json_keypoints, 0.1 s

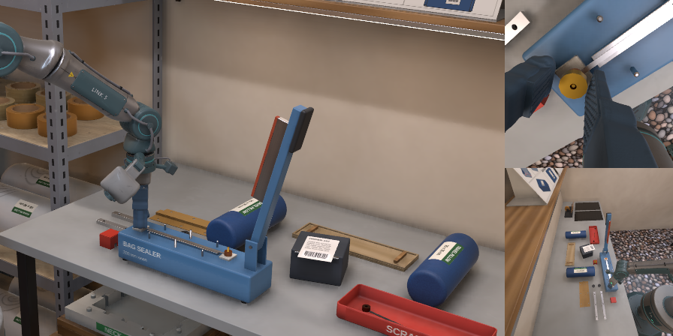R 426 -296 94, 0 1 -100, -93 -38 0, 32. Base. Camera -1102 -1032 854, 90 28 -34, 31 -95 4
{"arm": {"points": [426.3, -296.5, 214.1, 450.2, -286.0, 94.1, 402.1, -305.7, 94.0]}, "base": [0.0, 0.0, 0.000]}

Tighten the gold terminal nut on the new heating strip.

{"arm": {"points": [427.9, -296.0, 213.6, 436.7, -291.3, 93.6, 419.3, -301.3, 93.6]}}
